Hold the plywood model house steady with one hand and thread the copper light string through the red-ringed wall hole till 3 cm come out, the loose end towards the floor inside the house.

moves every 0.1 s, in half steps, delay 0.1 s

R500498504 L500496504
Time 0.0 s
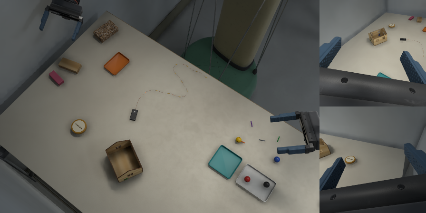C566 R409767443474517405405478522110e512787581 L589744338403525497506534594110e686775449

R512502502504498502500 L492500504492502498500
R530508501508496504500 L482504505482502493500
R558516500516492506500 L468510505468506487500
R584522500524488507460 L454516505453510481460
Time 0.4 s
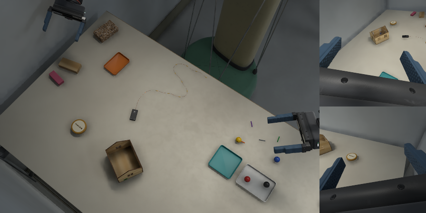C566 R414769443475521405405475519110e512787582 L587745338404528496508542590110e686775449

R600528501530486509460 L444520506445514478460
R606532501530484509460 L440520506443516476460
R610534499530482511460 L438522506441518472464
R610532499530480509460 L440522506441520472500
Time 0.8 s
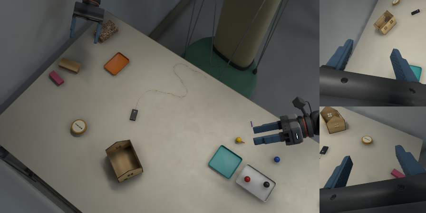C566 R436776442483540410406466503071e518787587 L574750339409541492526571565064e686774444

R612532501532478509460 L440522506443524472500
R608532503530478509471e498498512 L440520506445524472500
R610532501530478507500e494498506 L440520506447526469500
R610530503530476507500 L440520508447530469500
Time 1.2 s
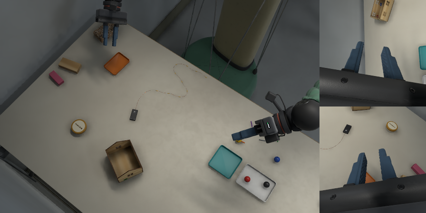C566 R460783441493559420410461480024e522787591 L561755339417555487551583524034e687770434

R608530503528476505500 L440520508451532469500
R610532503528474505500 L442522506453532469500e484474432
R610532503530472503500 L442520506453534467500e478472429
R608534505534470501500 L442520508455538467500
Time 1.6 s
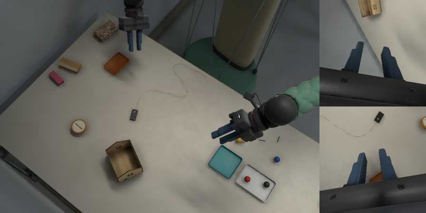C566 R484790441503575434418465456024e522787591 L548761340428567483569569480034e686764421

R606538505532470501500 L442518506457540467500
R606542505526472501500e491504470 L442520506459540467500
R602544503520474501500e497504472 L444520508461540465500
R602546505520472499500e501504468 L442520510463542465500
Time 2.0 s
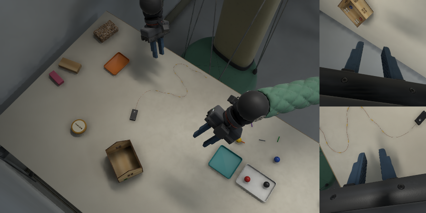C566 R507800441513587453430475433024e520788586 L535766341440577479570538440034e680756405

R598550505522472497500e503506462 L444520508467544463500
R600554505522470497500 L444522506469544461500
R596552503522470497500 L446522506473544461500
R592550505522472495500 L446524508475548459500
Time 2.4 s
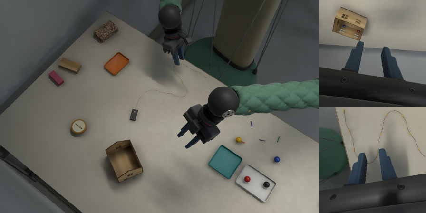C566 R528811441522593472446488417024e521789580 L523772342456586475552502415034e668750390

R574542506518476495500 L446526508477550461500
R554530504512484496500 L444526508477552465500
R528514503506490498500 L446528508481554467500
R514502504502496498500 L444530510483556464500
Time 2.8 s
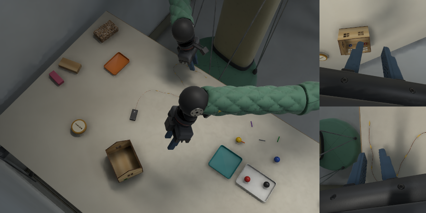C566 R543820441528595487459499409024e524790573 L511779342471592473513476404034e652745380

L446530508485554464500
L450532505487552464500
L450534507489554462500
L452536507493554460500
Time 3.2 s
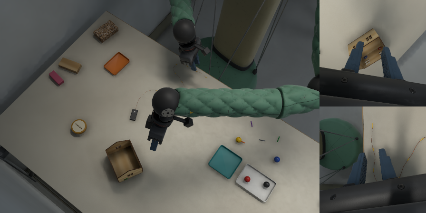C566 R543820441528595487459500409024e524790573 L500787343486595472467468411034e635740374

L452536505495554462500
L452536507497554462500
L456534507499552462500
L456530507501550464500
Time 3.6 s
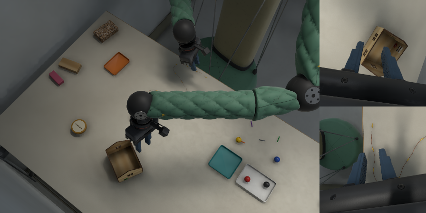C566 R543820441528595487459500409024e524790573 L490796344502596471427482435034e617735371

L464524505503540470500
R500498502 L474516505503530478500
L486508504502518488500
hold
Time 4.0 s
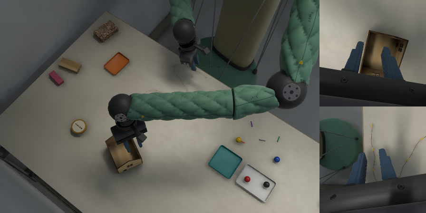C566 R543820441528595487459500409024e524790573 L483801345514595471410500457034e601731371

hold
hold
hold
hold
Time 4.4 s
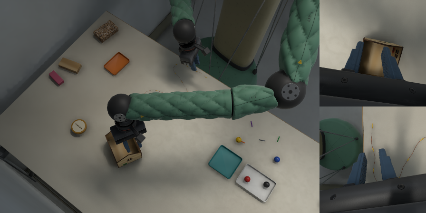C566 R543820441528595487459500409024e524790573 L483801345514595470409500458034e600731371

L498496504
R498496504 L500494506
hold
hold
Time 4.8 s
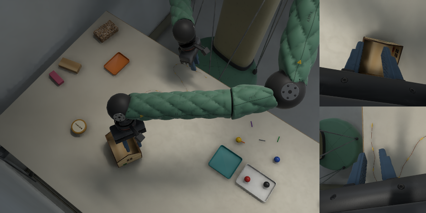C566 R543820441528595487459500409024e524790573 L482801345514595470409500458034e600731371

R502498504 L500496506
L499496518
L495500536
L494512558
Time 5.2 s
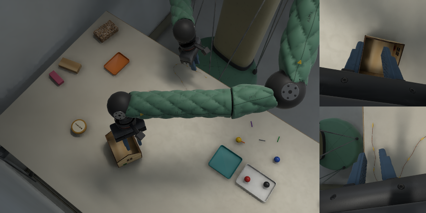C566 R543820441528595487459500409024e524790573 L482801347514595470409500458034e600731371

L494528570
L499552548
L502566516
L504558498
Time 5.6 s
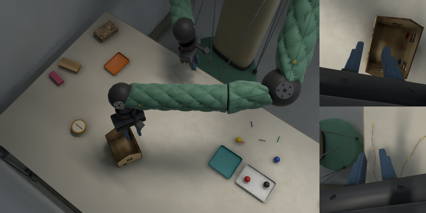C566 R543820442528595487459500409024e524790573 L481808358514595470409500458034e599736375

L502536498
L502516500
hold
hold
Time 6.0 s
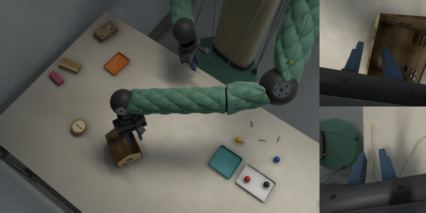C566 R543820441528595487459500409024e524790573 L482817357514595470409500458034e598739378

L500496504500500500466
hold
hold
hold
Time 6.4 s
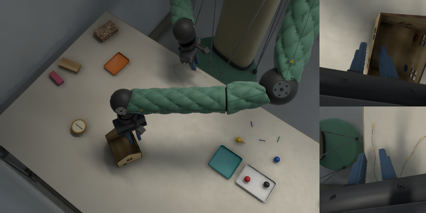C566 R543820442528595487459500409024e524790573 L482817358514595471409500458024e598739378

hold
hold
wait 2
L502482504
L508470506500504500500
